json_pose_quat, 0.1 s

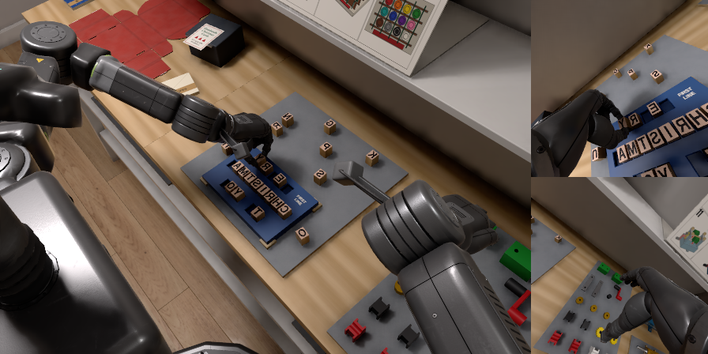R 434 -210 1032, 0 0 -100, 100 0 0, 96, tips 15 -12 123, 21 106 124, 4 106 125, -13 107 122, -28 104 102. L 451 231 833, 3 0 -100, -100 -5 -3, 6, tips 16 -32 124, 16 -61 125, 7 -45 64, -10 -43 57, -22 -42 52. Base. Camera 115 -338 1612, 32 52 -79, 77 -63 -11
{"right": {"position": [0.434, -0.210, 1.032], "rotation": [0.001, -0.707, -0.707, 0.001], "gripper": 0.096, "thumb": [0.015, -0.012, 0.123], "index": [0.021, 0.106, 0.124], "middle": [0.004, 0.106, 0.125], "ring": [-0.013, 0.107, 0.122], "little": [-0.028, 0.104, 0.102]}, "left": {"position": [0.451, 0.231, 0.833], "rotation": [0.010, -0.723, 0.691, -0.008], "gripper": 0.006, "thumb": [0.016, -0.032, 0.124], "index": [0.016, -0.061, 0.125], "middle": [0.007, -0.045, 0.064], "ring": [-0.010, -0.043, 0.057], "little": [-0.022, -0.042, 0.052]}, "base": [0.000, 0.000, 0.000]}

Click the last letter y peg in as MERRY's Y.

{"right": {"position": [0.434, -0.211, 1.032]}, "left": {"position": [0.450, 0.231, 0.825], "rotation": [0.010, -0.723, 0.691, -0.007], "gripper": 0.000, "thumb": [0.020, -0.067, 0.107], "index": [0.023, -0.026, 0.105], "middle": [0.007, -0.045, 0.063], "ring": [-0.010, -0.043, 0.056], "little": [-0.022, -0.042, 0.051]}}
